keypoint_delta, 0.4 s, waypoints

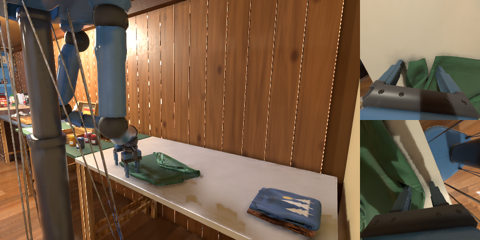R -251 465 998, 2 100 1, -81 2 -59, 46. L -342 466 1172, 2 100 1, 81 -2 59, 85. Base. Camera 482, 0 17 98, 100 0 0

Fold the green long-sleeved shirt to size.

R502501501495500497508501506 L504501503489499491511499508 B500500500
